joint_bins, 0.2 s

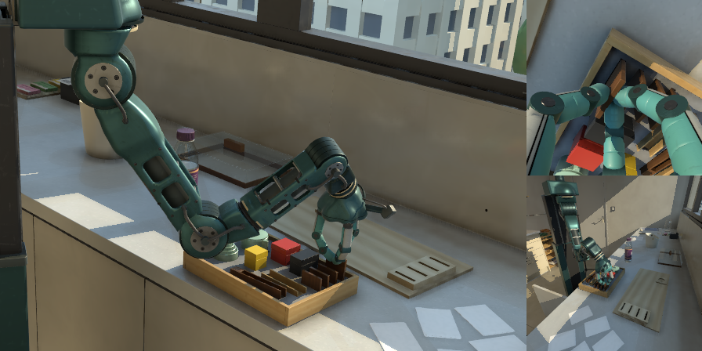R joints 11 26 104 26 -95 156, 541 -30 952, 1 7 -100, -90 -42 -4, 3, tips 0 -14 153, 7 4 151, -7 4 150. Torso joints 695. Base. Camera -145 -1353 1663, 34 87 -35, 94 -34 7

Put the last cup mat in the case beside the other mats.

127 127 129 126 129 127 0 128 128 128 128 128 128 128 128 128 128 128 128 128
